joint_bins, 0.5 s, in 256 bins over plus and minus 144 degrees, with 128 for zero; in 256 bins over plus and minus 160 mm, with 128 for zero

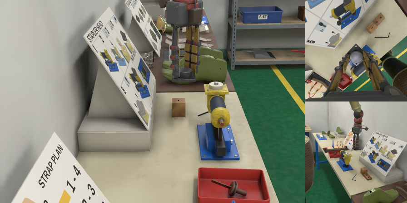R joints -11 25 30 93 0 30 -125, 586 110 1011, 2 0 -100, -69 -72 -1, 46. Torso joints 395. Base. Camera 583 1171 1355, 8 -92 -39, -100 -7 -3

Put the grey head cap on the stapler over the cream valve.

128 121 132 137 128 122 128 58 128 128 128 128
